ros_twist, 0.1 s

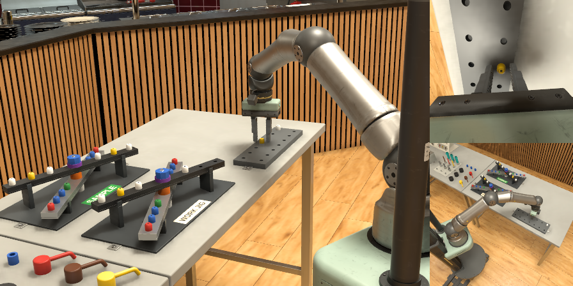R 687 -137 834, 0 0 -100, 79 61 0, 30. Base. Camera -646 965 1422, 78 -54 -33, -58 -81 -4

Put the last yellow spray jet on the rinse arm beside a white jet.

twist: {linear: {x: -0.002, y: -0.001, z: -0.006}, angular: {x: 0.00, y: 0.00, z: 0.00}}
gripper: {position: 0.030}
cmd_vel: {linear: {x: 0.000, y: 0.000}, angular: {z: 0.00}}
